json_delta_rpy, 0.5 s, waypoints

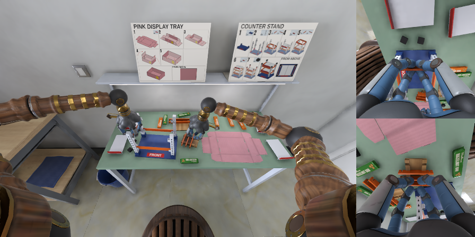R 612 -107 97, 6 18 -98, -43 89 14, 20, tips 0 -19 179, 20 0 179, 0 20 179, -20 0 179. L 587 287 145, 0 0 -100, 77 63 0, 7, tips 0 13 178, 13 1 178, -1 -13 178, -13 -1 178. Base. Head 0 46. Camera 118 1 769, 69 0 -72, 0 -100 0

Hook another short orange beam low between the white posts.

{"right": {"position": {"x": -0.1, "y": 0.3, "z": -46.1}, "index": {"index_x": -0.1, "index_y": 0.0, "index_z": 0.0}, "middle": {"middle_x": 0.0, "middle_y": -0.1, "middle_z": 0.0}, "ring": {"ring_x": 0.1, "ring_y": 0.0, "ring_z": 0.0}}, "left": {"position": {"x": 0.8, "y": -5.8, "z": -16.1}, "rotation": {"roll": -2.3, "pitch": 0.0, "yaw": -7.2}, "grip": 0.00, "thumb": {"thumb_x": -2.0, "thumb_y": -12.0, "thumb_z": -7.0}, "index": {"index_x": -13.0, "index_y": -9.7, "index_z": -7.9}, "middle": {"middle_x": 8.0, "middle_y": 14.0, "middle_z": -8.0}, "ring": {"ring_x": 16.0, "ring_y": 9.9, "ring_z": -10.0}}, "base": {"forward": -0.1, "left": 0.0, "turn_left": 0.0}}
